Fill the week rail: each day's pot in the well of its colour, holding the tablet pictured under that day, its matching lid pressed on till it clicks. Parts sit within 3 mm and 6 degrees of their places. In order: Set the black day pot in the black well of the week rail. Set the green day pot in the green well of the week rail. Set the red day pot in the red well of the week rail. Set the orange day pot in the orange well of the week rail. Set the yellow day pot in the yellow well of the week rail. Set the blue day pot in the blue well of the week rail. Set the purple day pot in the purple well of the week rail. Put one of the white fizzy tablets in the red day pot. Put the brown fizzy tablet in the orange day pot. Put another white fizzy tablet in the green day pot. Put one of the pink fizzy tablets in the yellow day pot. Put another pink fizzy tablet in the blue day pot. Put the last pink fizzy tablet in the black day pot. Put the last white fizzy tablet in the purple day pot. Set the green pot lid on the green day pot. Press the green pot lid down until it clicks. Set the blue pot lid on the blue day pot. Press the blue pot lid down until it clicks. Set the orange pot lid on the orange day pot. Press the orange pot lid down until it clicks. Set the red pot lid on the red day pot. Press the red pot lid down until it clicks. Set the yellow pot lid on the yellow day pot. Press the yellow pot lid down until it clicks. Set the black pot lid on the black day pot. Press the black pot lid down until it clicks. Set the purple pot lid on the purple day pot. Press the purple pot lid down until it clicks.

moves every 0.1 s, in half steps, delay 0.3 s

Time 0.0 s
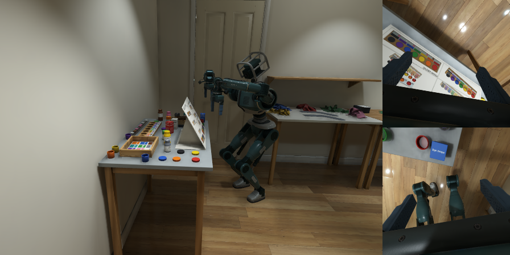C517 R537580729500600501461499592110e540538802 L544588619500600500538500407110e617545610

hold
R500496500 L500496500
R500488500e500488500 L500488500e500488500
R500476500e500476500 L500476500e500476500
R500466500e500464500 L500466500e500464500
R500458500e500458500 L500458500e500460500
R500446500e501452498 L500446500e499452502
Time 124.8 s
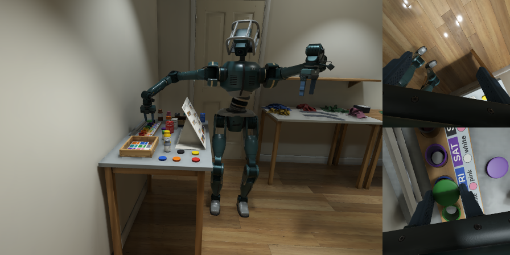C517 R417615651502596528600500495043e461531687 L650541530500600500424500435110e691502590

R497516490e496490482
R500508500e496492491
Re498496496
hold
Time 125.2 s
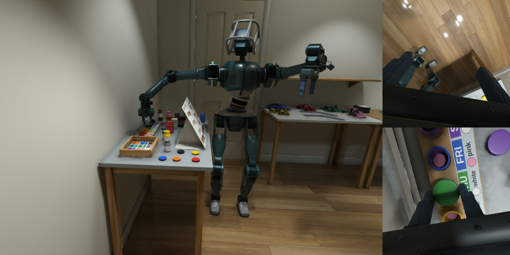C517 R416619644501596528600500496043e458529678 L650541530500600500424500435110e691502590

hold
R498502501
R496504500e498494492
R497508499e496492487
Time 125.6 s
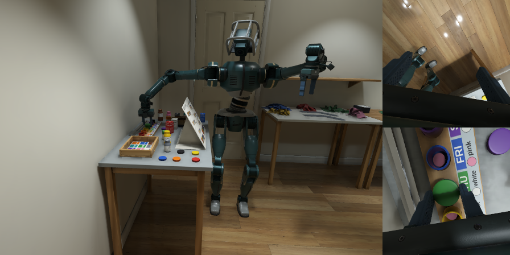C517 R416619644501596528600500496043e458529677 L650541530500600500424500435110e691502590

R498510501e496492487
R500510500e497496490
R500506500500500500510e499494494
R500504500500500500507e500494496
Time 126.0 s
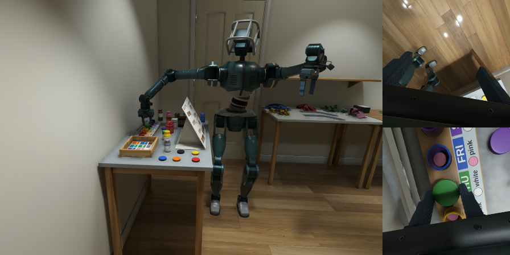C517 R415621644501596528600500496043e457528675 L650541530500600500424500435110e691502590

hold
hold
R501498502
R501484506
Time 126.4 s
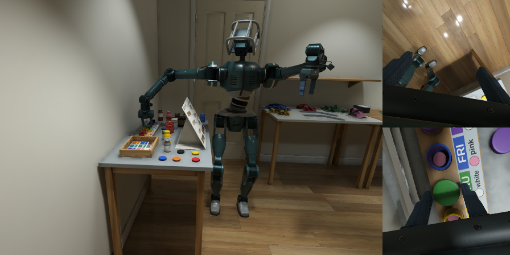C517 R415622644501596528600500496050e457527674 L650541530500600500424500435110e691502590

R502474513496500500500
R501480506483500502500
R501492497470500501476
R499500489463500502500
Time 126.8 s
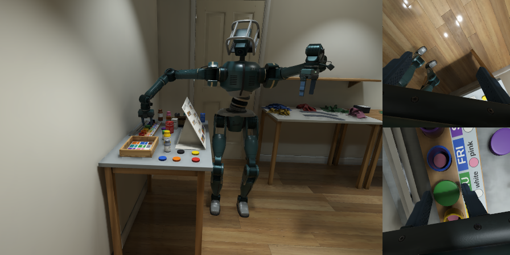C517 R415619645501596527600500496050e458527678 L650541530500600500424500435110e691502590

R498500492465500501500
R499500494478500500500
hold
R499502498498500501500
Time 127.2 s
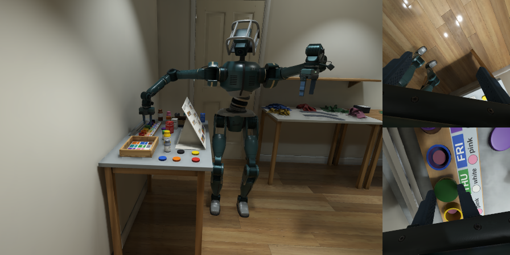C517 R416618644500600504600500496028e462528689 L650541530500600500424500435110e691502590

hold
hold
R501508502
R500518500e497510493
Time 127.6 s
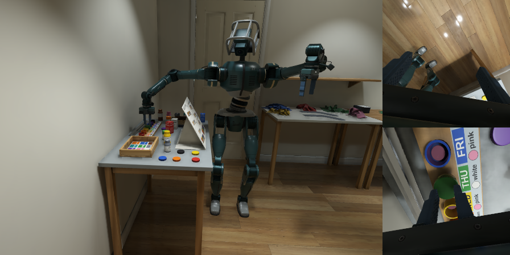C517 R415618643499600500600501496026e462528691 L650541530500600500424500435110e691502590

R500524500e495512489
R500524500e498506492
R498524501e497504490
R498528501
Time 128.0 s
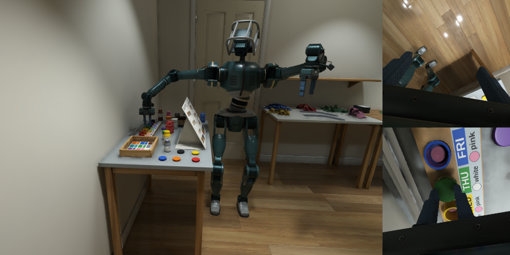C517 R415621643500600500600500496026e462530690 L650541530500600500424500435110e690503590

R498530501
hold
hold
R499504503
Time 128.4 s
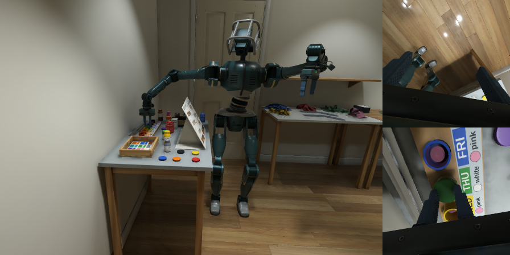C517 R415621643499600500600501496026e462530689 L651541530500600500424500435110e691502590

R499478503
R501456502
R503444501
R502462499e507498514
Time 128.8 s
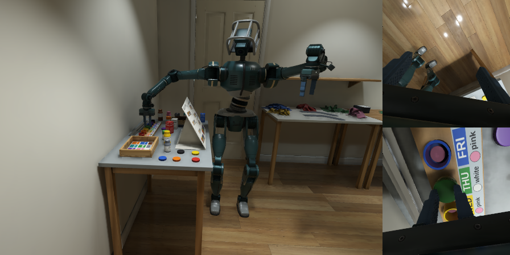C517 R415620643500600500600500496026e462529690 L649541530500600500424500435110e691502590

hold
R497500499
hold
B501500500
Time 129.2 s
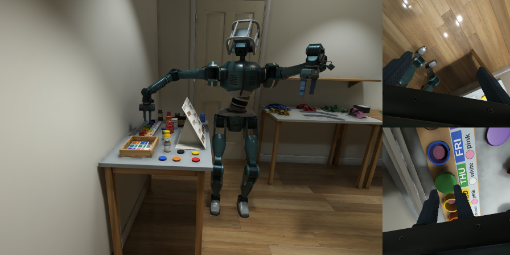C517 R415612643499600500600501496026e464528693 L650541530500600500424500435110e691502590

B508500500
B520501500
B534502500
B546502499
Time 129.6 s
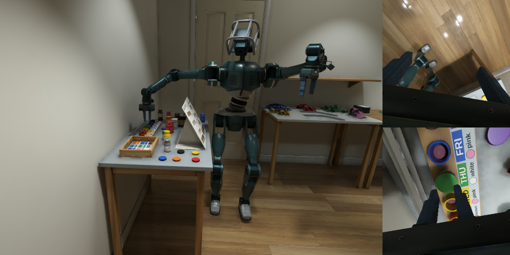C517 R415612643499600500600501496026e463528692 L650541529500600500424500435110e691502589

B556502499
B561502499
B564503500
B563503500
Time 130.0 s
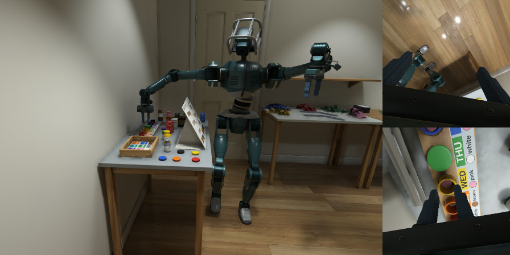C517 R415612625499600500600501496026e463528675 L649541511500600500424500435110e690502572

B558502500
B549501499
B538501499
B525501500
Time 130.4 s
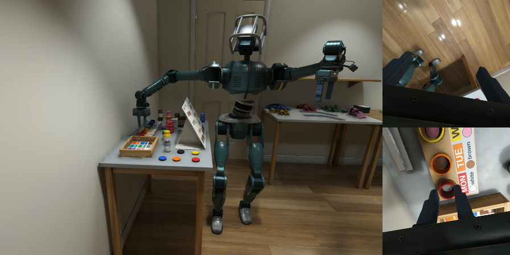C517 R414612599499600500600501496026e462528649 L648541485500600500424500435110e689502545

B511501500
hold
hold
hold
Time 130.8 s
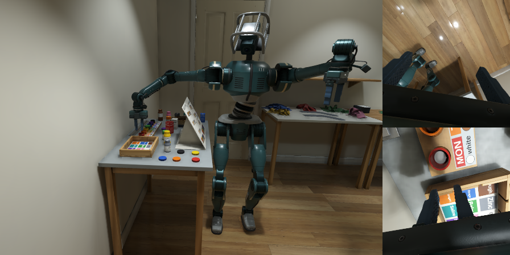C517 R413612587499600500600501496026e462528637 L647541472500600500424500435110e689502533

hold
hold
hold
R516500470500500500531
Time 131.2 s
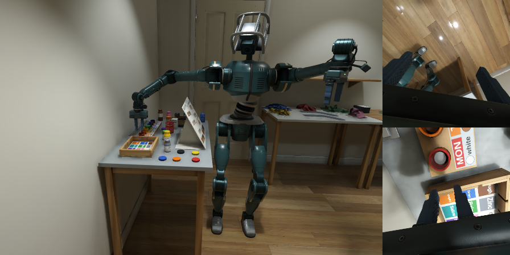C517 R414612588499600500600501496026e462528638 L647541473500600500424500435110e689502534

R533502439
R545502415
R550502406e482500453
R550500402e480500445
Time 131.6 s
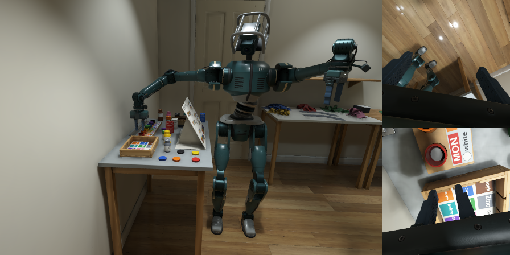C517 R417612582499600500600501496039e461527635 L647541473500600500424500435110e689502534

R551500399499500498500e480498436
R554502400
R556502401
R556504406
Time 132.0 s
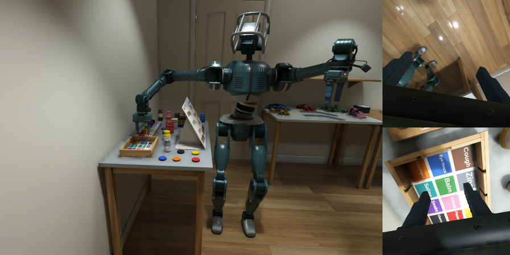C517 R427613562499600500600501496057e457527624 L647541473500600500424500435110e689502534

R559506407
R562508409
R567510414
R574516424
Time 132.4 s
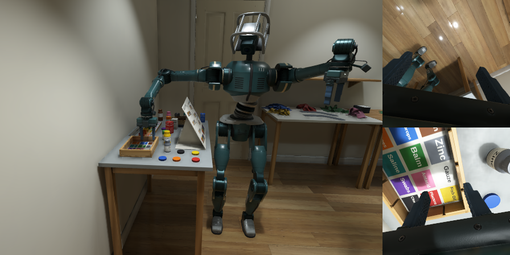C517 R439614542500600500600500496057e454525607 L647541473500600500424500435110e689502534

R580522436e507496423
R568532453e511500437
R548536470e510512457
R522526489e505510478
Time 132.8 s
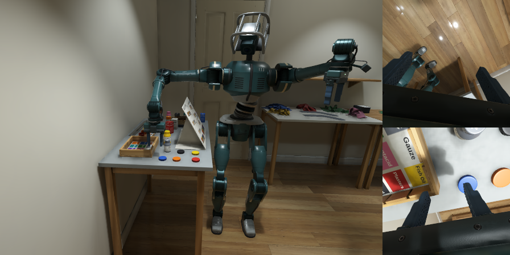C517 R454617526499600500600501496057e455525591 L647541473500600500424500435110e689502534

R507510496e502502495
hold
hold
hold
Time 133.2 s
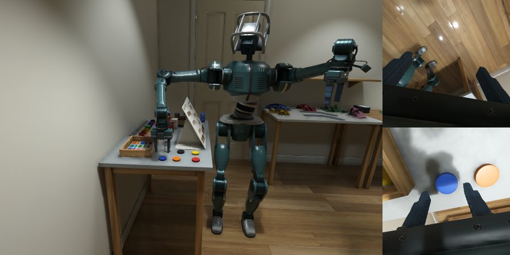C517 R460622522499600500600501496057e456526584 L647541473500600500424500435110e689502534

hold
R498500501
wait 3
R501518502
R501534502
R501540502502500499500
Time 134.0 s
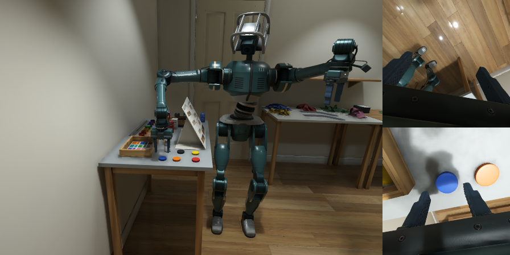C517 R460622522500600500600500496057e456526585 L647541473500600500424500435110e689502534

R502536499
R502528499
R500520500500500500482
R500512500
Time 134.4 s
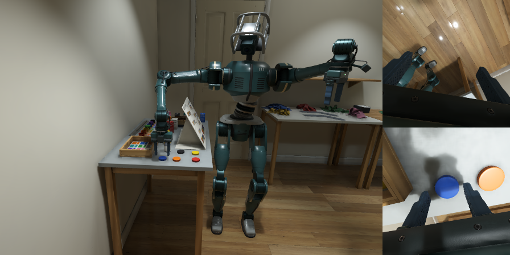C517 R460629522500600501600500496057e457528581 L647541473500600500424500435110e689502534

R500506500
hold
hold
hold
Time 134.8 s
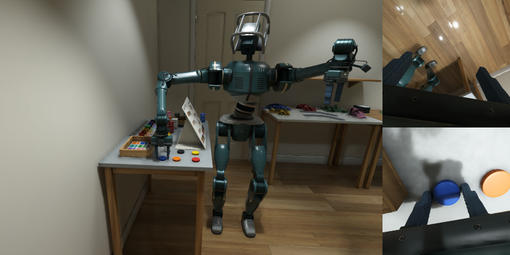C517 R460632522500600501600500496044e458530580 L647541473500600500424500435110e689502534

R500500500500500500494
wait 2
R498466501
R493432504
R469418518
R442432537
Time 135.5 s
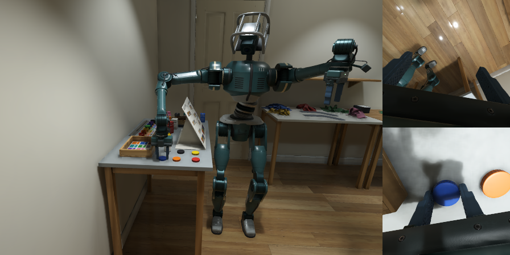C517 R460630522500600501600500496044e457529581 L647541473500600500424500435110e689502534

R429454559
R429474577
R438486593
R452494602
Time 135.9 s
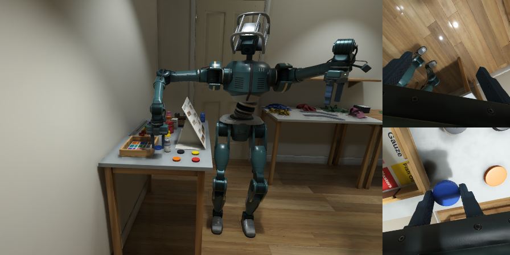C517 R450616529500600500600500496044e454525595 L647541473500600500424500435110e689502534

R462498610500500500500
R468500612e519504602
R470500612e524508599
R476502610
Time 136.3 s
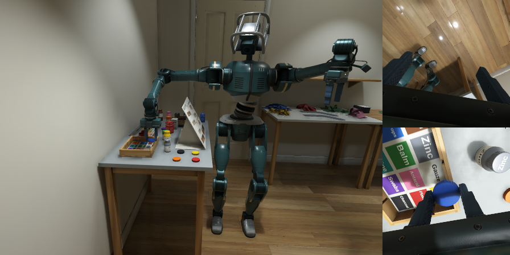C517 R440614550500600500600500496044e455525615 L647541473500600500424500435110e689502534

R475502613
R475502613
R475500613e539492575
R476502614e545498574
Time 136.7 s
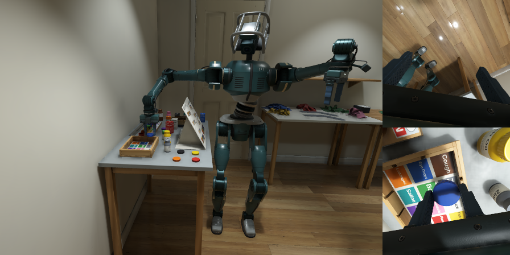C517 R434614573500600500600500496044e460525635 L647541473500600500424500435110e689502534

R475500613e542496564
R474502611e543492557
R473502613501500502500e543496550
R474500611e539498543
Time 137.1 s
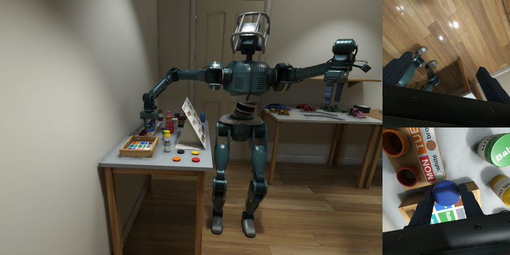C517 R429614597501600500600499496044e469524650 L647541473500600500424500435110e689502534

R475502613e536498538
R474502615e536504533
R475500613e528508526
R474502611e526510521
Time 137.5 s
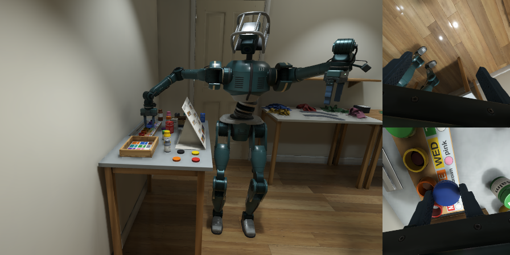C517 R424614621500600500600500496044e477524659 L647541473500600500424500435110e689502534

R476504610e521516516
R477502607
R480510590
R486522563
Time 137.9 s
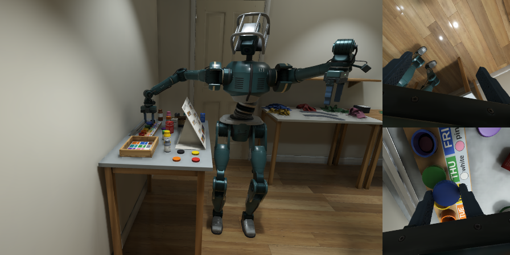C517 R419615644501600500600499496044e483526664 L647541473500600500424500435110e689503534

R492522533
R496514511
R497506499
R499502498
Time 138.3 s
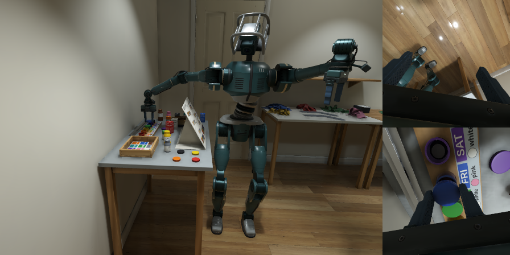C517 R416618658501600500600499496044e483531664 L647541473500600500424500435110e688503534

hold
hold
R504502498
R507504496
R505506497
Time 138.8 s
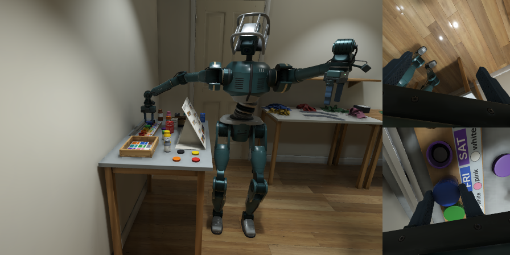C517 R416619658501600500600499496044e483531663 L647541473500600500424500435110e689503534

R502508499
R500512500
R500514500
R500510500
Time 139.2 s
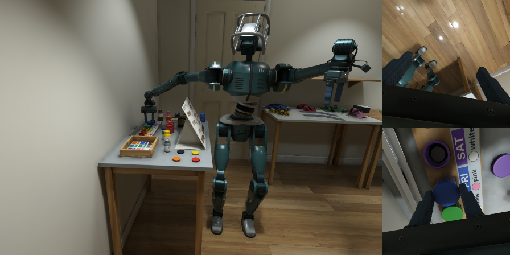C517 R417620658501600500600499496044e483531663 L647541473500600500424500435110e689503534

R500508500500500500510
R500504500500500500507
hold
hold
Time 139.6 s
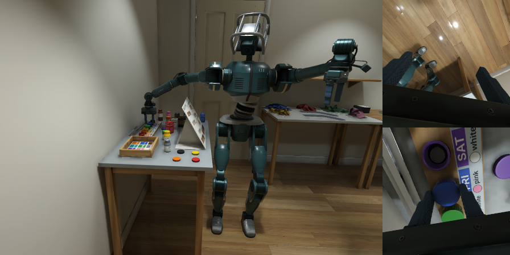C517 R417622658501600500600499496049e483533663 L647541473500600500424500435110e689503534

R500496500
R500484500
R500472500
R500478500
hold
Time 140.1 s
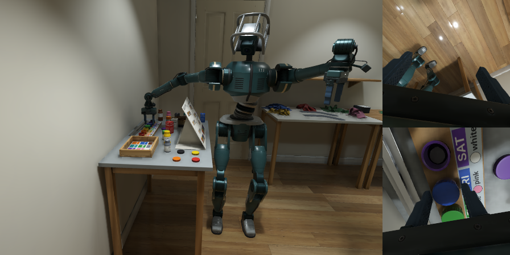C517 R417622658501600500600499496051e483532663 L647541473500600500424500435110e689503534

hold
R500500500500500500475
R500500500
hold
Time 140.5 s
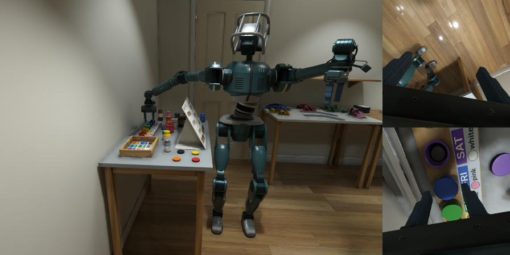C517 R417618658501600500600499496051e483530664 L647541473500600500424500435110e689503534

hold
hold
hold
hold
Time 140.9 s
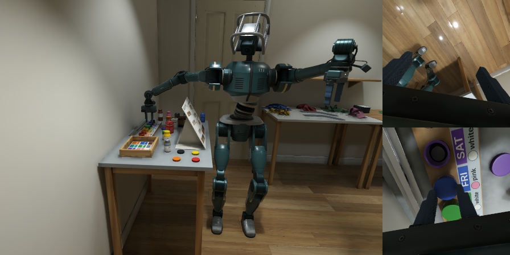C517 R417618658501600500600499496026e483530664 L647541473500600500424500435110e689503534

hold
R500508500
R500518500
R500524500
R500524500
R500526500
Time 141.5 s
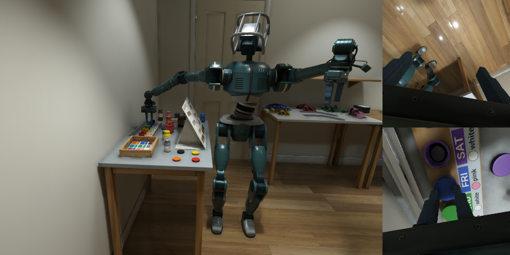C517 R417620658501600500600499496026e483531663 L647541473500600500424500435110e689503534

R500530500
R499530498
hold
hold
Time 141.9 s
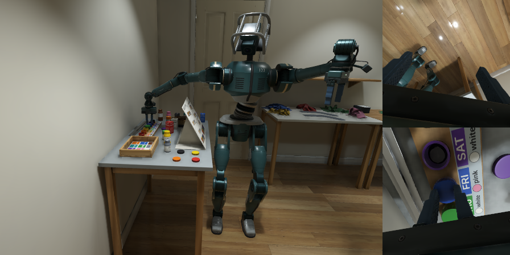C517 R417621658500600500600500496026e482532663 L648541473500600500424500435110e689502534

R501494497e510494506
R501462488500498500531e513474514
R508446456e507444510
R521454421e494436501
R529474395
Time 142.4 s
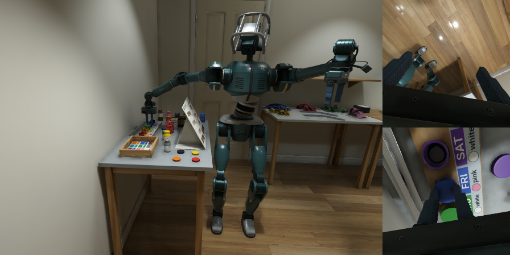C517 R416618657501600500600499497028e484530664 L647541473500600500424500435110e689502534

R527494387
R527502387
R529500386e472490474
R529500386
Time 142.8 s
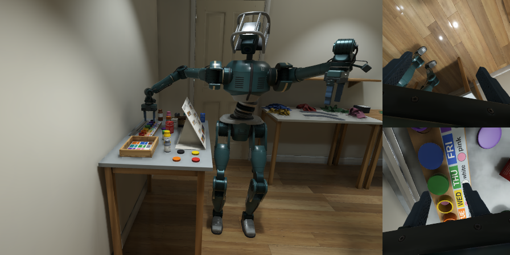C517 R421612638500600501600500497057e481520662 L647541473500600500424500435110e689502534

R528500388
R527500387497500499500e461498457
R530500388e464508458
R528500388e459514449
